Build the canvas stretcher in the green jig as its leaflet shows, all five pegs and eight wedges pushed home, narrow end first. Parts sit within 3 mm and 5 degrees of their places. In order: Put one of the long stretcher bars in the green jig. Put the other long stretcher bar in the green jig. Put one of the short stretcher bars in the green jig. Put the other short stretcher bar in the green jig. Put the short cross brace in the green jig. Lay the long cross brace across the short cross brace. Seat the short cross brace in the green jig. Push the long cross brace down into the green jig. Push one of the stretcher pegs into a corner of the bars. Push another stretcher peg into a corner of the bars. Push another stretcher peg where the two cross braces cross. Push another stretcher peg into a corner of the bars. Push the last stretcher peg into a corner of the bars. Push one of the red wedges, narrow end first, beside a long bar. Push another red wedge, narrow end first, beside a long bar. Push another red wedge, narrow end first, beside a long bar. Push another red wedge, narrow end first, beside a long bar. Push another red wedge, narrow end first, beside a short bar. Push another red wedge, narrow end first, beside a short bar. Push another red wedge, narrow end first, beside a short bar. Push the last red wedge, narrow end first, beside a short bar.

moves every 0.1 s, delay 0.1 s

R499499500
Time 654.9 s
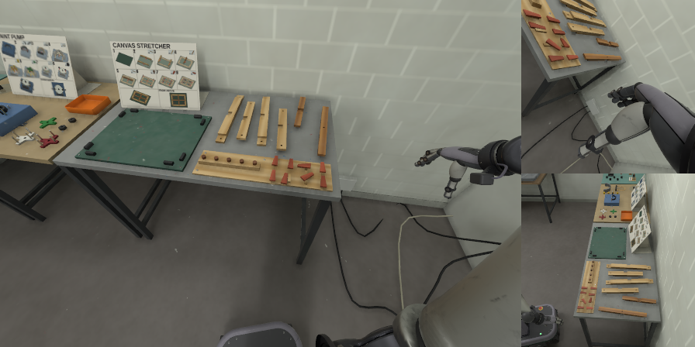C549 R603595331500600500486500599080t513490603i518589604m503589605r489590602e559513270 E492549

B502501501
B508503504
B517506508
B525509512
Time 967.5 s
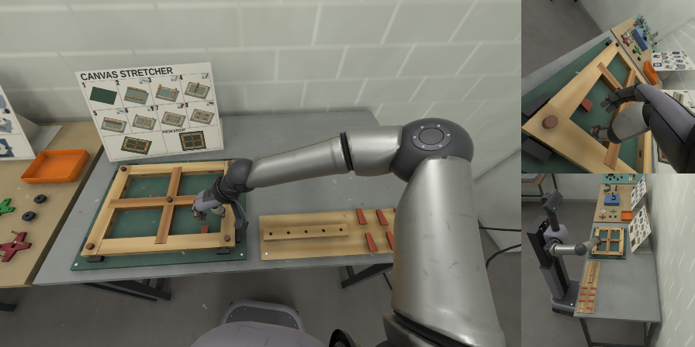C553 R471628313500600501401500510032t512517605i520561606m505562605r492534555e557548296 E507553

R576499529500537500500e526453466
R579498528499539500500e529463466
R580498526499540500500e545486468
R581499524499542501500e558507468
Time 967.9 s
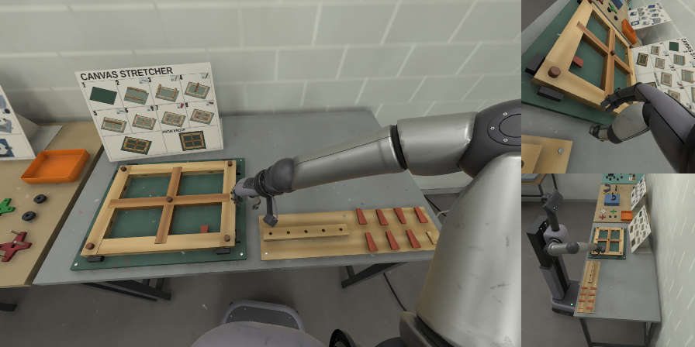C553 R495627322501600501413500549032t512517605i520561606m505562605r492534555e567536286 E507553

R582500523500543500500e563519466
R583500522500545500500
R583500519500546500500
R584499515500547500500
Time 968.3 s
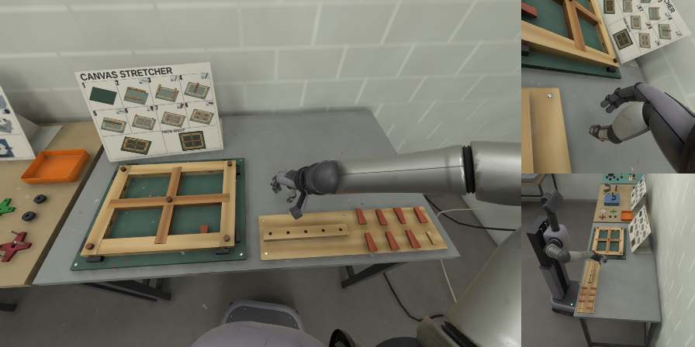C553 R521627329500600500445500584032t513517605i520561606m505562605r492534555e586542275 E507553

R585500511500548499500
R585499508500549499500
R585500503500550499500
R585500499500551499500
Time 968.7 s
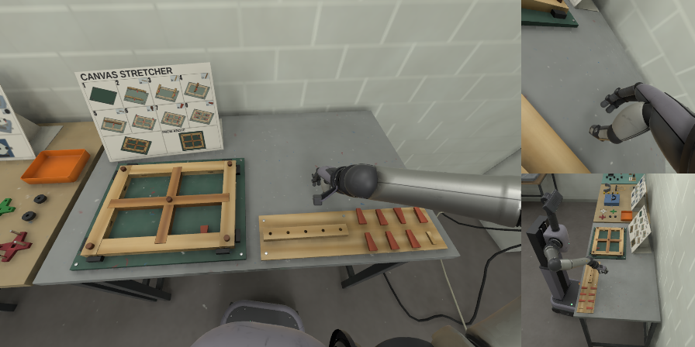C553 R549627333500600500495500600032t513517605i520561606m505562605r492534555e598548262 E507553

R585500494500552499500
R585499490500553499500
R585499486499554499500
R584500481499554499500
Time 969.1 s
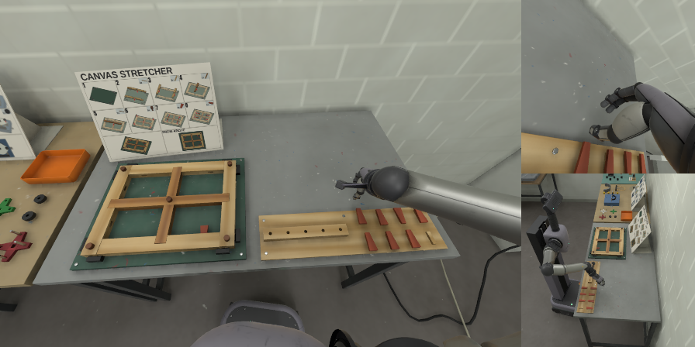C553 R576627330499600500550500587032t513517605i520561606m505562605r492534555e603554252 E507553

R583499477499555499500e510518477
R581500473500554499500
R577499471500552499500
R570500470499548499500
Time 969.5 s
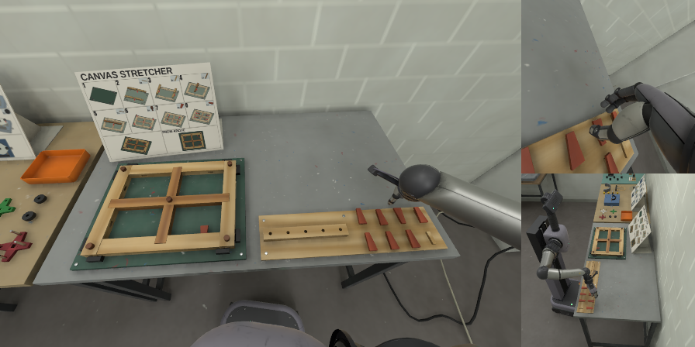C553 R599628324499600500586500551032t513517605i520561606m505562605r492534555e606558246 E507553

R556502474499539499500
R540506480499529499500
R524511487499518499500
R512515493
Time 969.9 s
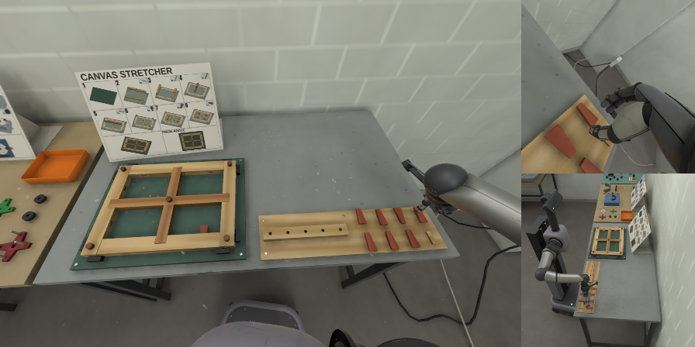C553 R617630316500600500600500510032t513517605i520561606m505562605r492534555e607562242 E507553

R505512497
R502507499500501500500
hold
hold
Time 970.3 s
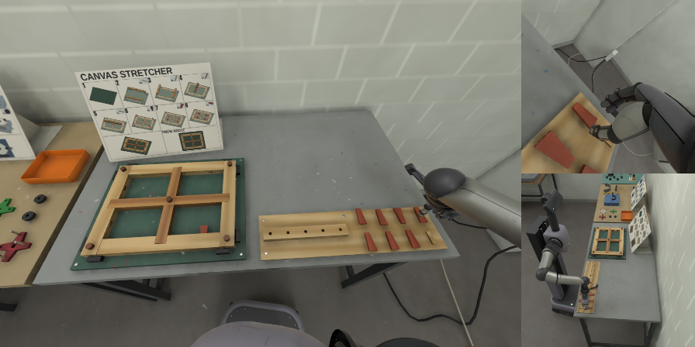C553 R618633315500600500600500506032t513517605i520561606m505562605r492534555e607562243 E507553

hold
hold
hold
R498498500
R498498501
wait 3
